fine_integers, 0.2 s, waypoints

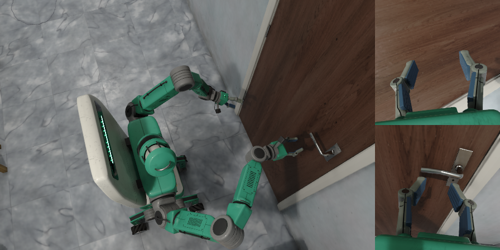R 667 -212 1058, 98 0 -20, 0 -100 0, 40. L 606 213 736, 82 -40 -41, -37 17 -91, 70. Base. Camera 51 -498 2311, 13 39 -91, 95 -32 0
66718,-21157,105813,-24343,75,-19828,4001,60626,21288,73637,-11960,19002,-12324,6966,0,0,0

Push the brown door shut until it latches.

done
